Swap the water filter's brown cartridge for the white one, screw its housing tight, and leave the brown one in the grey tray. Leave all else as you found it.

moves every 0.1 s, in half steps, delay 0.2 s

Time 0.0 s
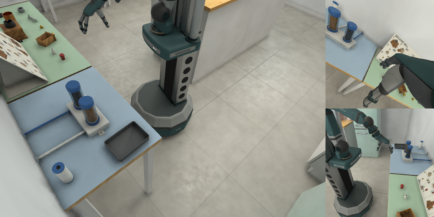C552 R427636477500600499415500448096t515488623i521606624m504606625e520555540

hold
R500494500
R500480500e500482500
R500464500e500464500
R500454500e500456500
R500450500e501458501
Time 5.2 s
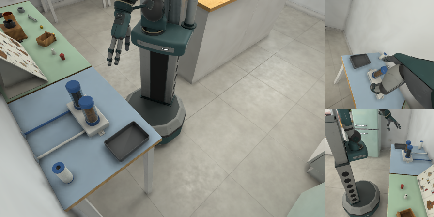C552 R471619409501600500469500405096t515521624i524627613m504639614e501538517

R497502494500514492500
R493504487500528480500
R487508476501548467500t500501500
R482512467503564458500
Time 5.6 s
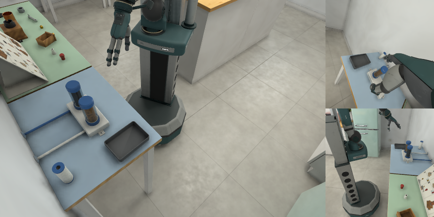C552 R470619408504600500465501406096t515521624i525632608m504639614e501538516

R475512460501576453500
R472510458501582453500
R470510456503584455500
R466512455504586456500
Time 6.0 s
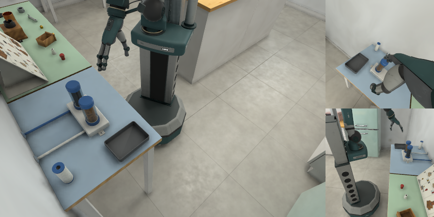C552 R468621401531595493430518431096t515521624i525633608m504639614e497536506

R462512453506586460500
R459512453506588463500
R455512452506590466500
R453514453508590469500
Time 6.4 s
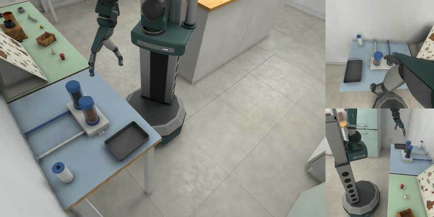C552 R462623390549582470413547484096t515521624i525633608m504639614e492537492

R452516455508590472500
R449516455510592476500
R446516458511594477500
R446518460513592482500
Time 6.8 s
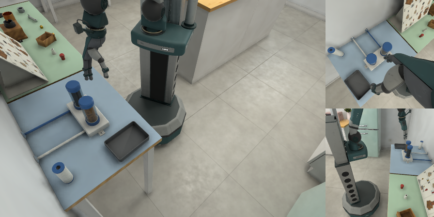C552 R452625379538574444436565542096t515521624i525633608m504639614e486541477

R450520465513588484500
R455518472513578490500
R466514480510558493500
R479508487506538497500
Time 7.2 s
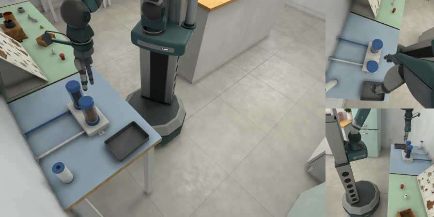C552 R440629370506576436487564575096t515521624i525633608m504639614e478548461

R492502494501518499500
hold
R500500500500500500500
hold
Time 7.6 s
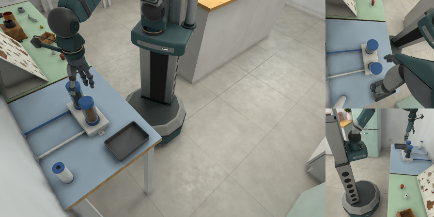C552 R434631367489580441514560579096t515521624i525633608m504639614e475554454

hold
R499520496
R499542490
R499558490
R500562497
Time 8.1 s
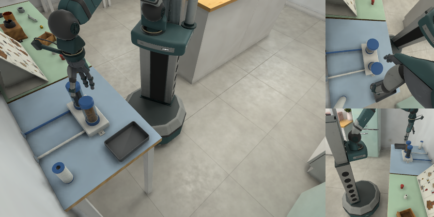C552 R434634366489580441514560579096t515521624i525633608m504639614e474554453

R500560500
R500556500
R500550500
R500538500
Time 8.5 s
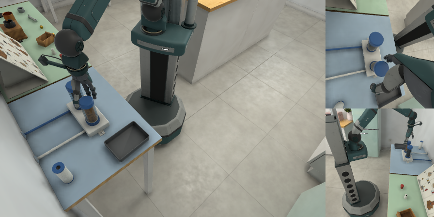C552 R434647365489580441514560579096t515521624i525633608m504639614e473558450

R501520501
R501506501
hold
hold
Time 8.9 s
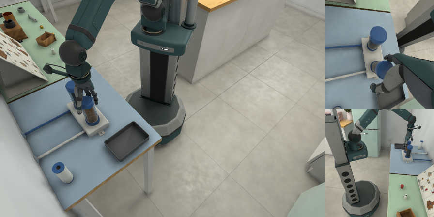C552 R434654365489580441514560579096t515521624i525633608m504639614e472560448

hold
Rt500493500i498491507m500485508
Rt500511499i498492506m500482510
Rt502531494i498492506m500483508
Ri499491506m500488504
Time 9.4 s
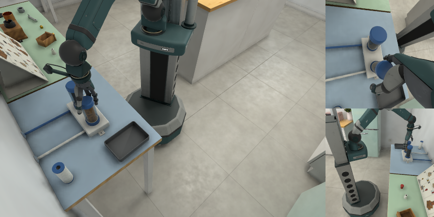C552 R434654365489580441514560579096t515519624i524628612m504631619e472560448

Rt504529492i499491506m500489503
R499500499t504522491i499488507m500487504
Rt505528487i499487507m501484505
Rt505528486i498486507
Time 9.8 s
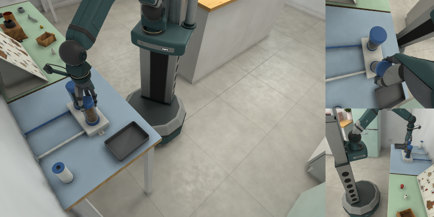C552 R434654365489580441514560579062t517545621i523621617m504623622e472560448

Ri498485507m501484504
Rt505528486
Rt504529485
Rt503528485
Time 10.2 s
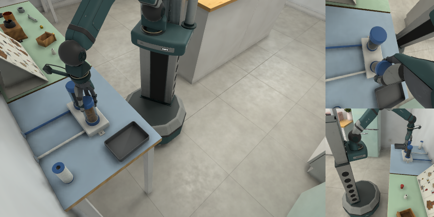C552 R434654365490581442514559579060t518546623i522620617m504622623e472560447

R500500500496496501500
R503500500496480501500
R506500500496460501500
R510498501496434501500
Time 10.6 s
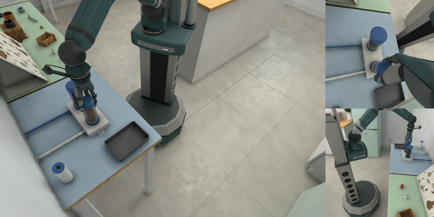C552 R434654365492581442512559580059t519547623i522620617m503622622e472560447

R514498503496412501500
R514498506496400501500
R514498508496396501500
R511498511496396501500
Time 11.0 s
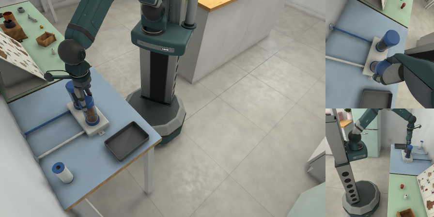C552 R438654366523581446471559575058t523547623i518621617m501620623e472560448

R510498513496396501500
R507498516496396501500
R504498518496396501500
R501500518497396500500
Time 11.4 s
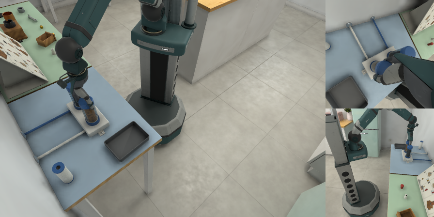C552 R442654370556580477427560533059t521547623i519621617m502621622e471559449

R499500518499396501500
R494498517500396500500
R490498516501396499500
R487498513501396499500
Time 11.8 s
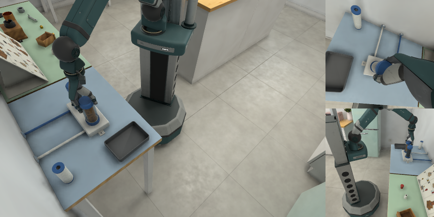C552 R442654375556580521425560471059t521547623i520621617m501621622e470559449

R484498513503394500500
R483498509503392500500
R480498506504392499500
R482498501504394499500
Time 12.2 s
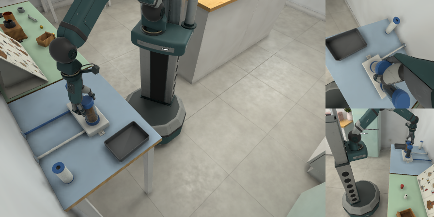C552 R438654380524581554467559426059t521547623i520621617m502621622e469561448

R482498499504394499500
R482498496504392499500
R483498492504392499500
R486498489504392499500
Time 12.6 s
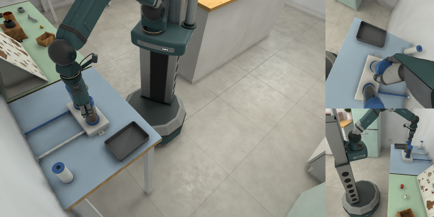C552 R432654380477581555529559425059t521547623i520621617m502621622e469563446

R489498486504392499500
R491498483504390499500
R494496483503392500500
R500496483503392500500
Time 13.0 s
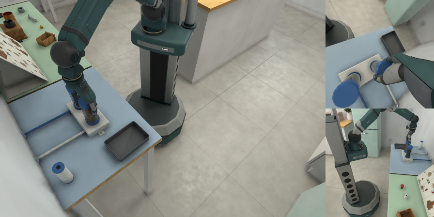C552 R428653375444580522574560470059t521547623i520622616m502622622e470563445

R503496483501392499500
R506496483500396500500
R507496487499404501500
R507496490497428500500
